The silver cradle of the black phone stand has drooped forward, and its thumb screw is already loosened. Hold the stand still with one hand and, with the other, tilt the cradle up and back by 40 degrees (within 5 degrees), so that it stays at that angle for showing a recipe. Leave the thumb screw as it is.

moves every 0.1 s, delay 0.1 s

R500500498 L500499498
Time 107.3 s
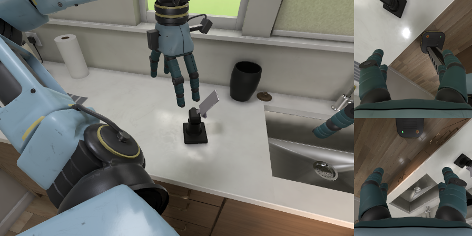C544 R551540275500600500449500586112t519434631i519566631m481566631r481434631e566500202 L492558340500600500551500414112t519566631i519434631m481434631r481566631e421520318

L500500497499499500500
L501504493495495499500
L503511486486488498500
R499499498 L506517477475478497500
L511521468464468498500e500510508
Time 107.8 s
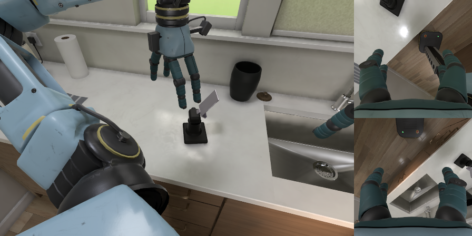C544 R551540275500600500449500586112t519434631i519566631m481566631r481434631e566500202 L493561338502600491557491419112t519566631i519434631m481434631r481566631e421520318

L516519461453457501500e499513510
L521514458442448506500e500517512
L527504461430441515500e499518512
L532494472419436525500e500521513
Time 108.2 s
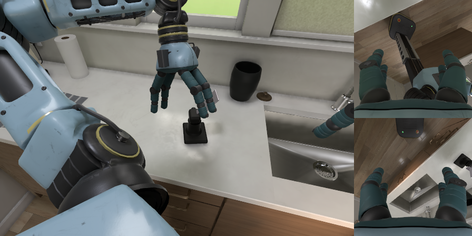C544 R551540275500600500449500586112t519434631i519566631m481566631r481434631e566500201 L499567324518580443588461473112t519566631i519434631m481434631r481566631e420525322

L536487492409436535500e499522512
L538488517400439543500e500523512
L534498544391445548500e500524511
L526516567384453549500e500524510
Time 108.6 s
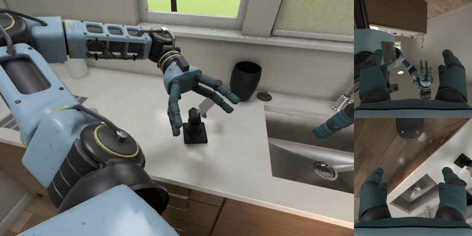C544 R551540275500600500449500586112t519434631i519566631m481566631r481434631e566500201 L512562322557511419578523558112t519566631i519434631m481434631r481566631e420533326

L513540583380459545500e500523508
L497566588380464538500e499522506
L480588583384466529500e501520506
L464603570392467521500e499518504
